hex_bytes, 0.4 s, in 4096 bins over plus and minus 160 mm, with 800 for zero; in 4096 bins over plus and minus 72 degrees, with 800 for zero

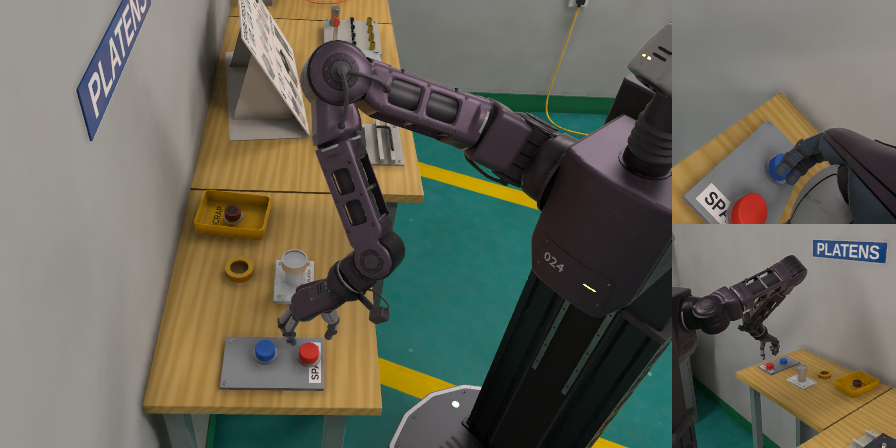R 9 835 592, 0 100 0, -99 0 -11, 46, tips 12 10 105, 20 69 105, 5 69 105, -8 34 56, -18 33 50. Base. Camera 1758, 4 70 71, 100 -6 0

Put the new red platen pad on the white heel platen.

8038059F98008008006EA800800800800800800800800800800800800800800800800800800
